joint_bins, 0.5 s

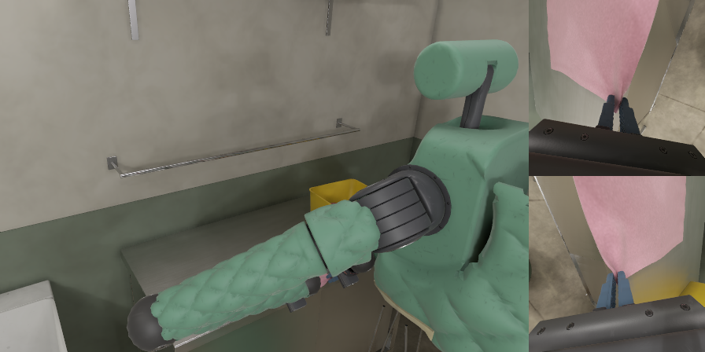R joints 42 42 -99 131 -2 -93 12, 482 -101 12, 61 -8 -79, 78 -10 62, 6. L joints 49 49 -104 132 -1 -77 3, 509 129 12, 61 -8 -79, -78 11 -61, 11. Torso joints 921. Base. Camera -270 881 948, 70 -59 -40, -64 -77 3

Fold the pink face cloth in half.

128 128 128 128 128 128 128 18 127 128 128 128 125 128 129 14 128 128 128 128
